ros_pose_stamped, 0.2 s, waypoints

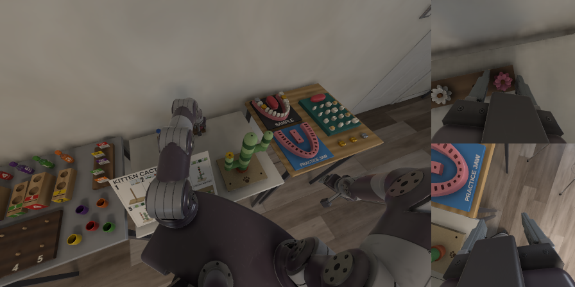R 410 -326 218, 40 -15 -90, -34 -94 1, 78. L 595 417 38, 35 15 -93, 39 -92 0, 57. Base. Head 25 57. Camera 7 30 888, 50 23 -84, 42 -91 0
right_pose: {position: {x: 0.4100, y: -0.3260, z: 0.2185}, orientation: {x: 0.961, y: -0.168, z: 0.216, w: 0.042}}
right_gripper: {position: 0.0783}
left_pose: {position: {x: 0.5955, y: 0.4167, z: 0.0381}, orientation: {x: -0.961, y: -0.196, z: -0.189, w: 0.038}}
left_gripper: {position: 0.0569}
base: {forward: 0.0000, left: 0.0000, turn_left: 0.000}
head: {pan: 0.430, tilt: 0.990}

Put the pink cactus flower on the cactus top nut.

right_pose: {position: {x: 0.4099, y: -0.3261, z: 0.2185}, orientation: {x: 0.961, y: -0.169, z: 0.217, w: 0.041}}
left_pose: {position: {x: 0.5956, y: 0.4168, z: 0.0378}, orientation: {x: -0.961, y: -0.196, z: -0.193, w: 0.039}}
left_gripper: {position: 0.0539}
